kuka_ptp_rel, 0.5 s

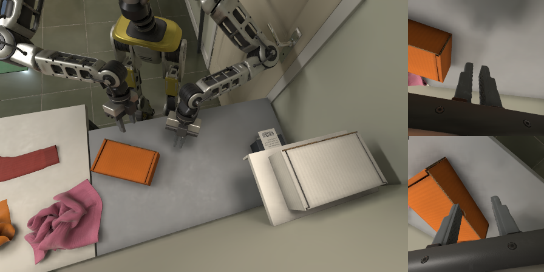R joints 66 10 -91 101 45 -89 20, 404 44 101, 36 4 -93, -89 32 -33, 45. L joints 28 60 -47 120 42 -67 52, 441 245 103, 48 -12 -87, 3 99 -12, 11. Torso joints 451. Base. Camera 638 304 757, -35 4 -93, -17 98 11

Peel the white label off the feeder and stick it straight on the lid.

R: PTP_REL {A1 -5.02, A2 7.77, A3 10.81, A4 -1.95, A5 -1.35, A6 4.97, A7 20.43}
R: GRIP(17.5)
L: PTP_REL {A1 -5.70, A2 13.41, A3 -6.82, A4 12.60, A5 -22.95, A6 -16.44, A7 -1.19}
L: GRIP(28.0)
